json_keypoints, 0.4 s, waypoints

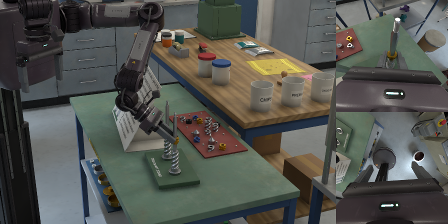R 396 -200 468, 0 0 -100, 0 -100 0, 110. L 535 227 162, 74 29 -61, 36 -93 0, 26. Base. Camera 1398 -1027 924, -53 75 -40, 82 58 0
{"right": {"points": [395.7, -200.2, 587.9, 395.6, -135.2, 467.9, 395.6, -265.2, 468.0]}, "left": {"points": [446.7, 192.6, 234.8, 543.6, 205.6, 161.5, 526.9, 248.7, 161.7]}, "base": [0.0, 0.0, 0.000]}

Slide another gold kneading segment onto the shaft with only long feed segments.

{"right": {"points": [396.0, -200.6, 588.0, 395.9, -135.7, 468.0, 396.0, -265.7, 468.0]}, "left": {"points": [447.6, 192.9, 202.6, 542.4, 209.6, 128.6, 529.5, 243.6, 128.8]}, "base": [0.1, 0.1, -0.001]}
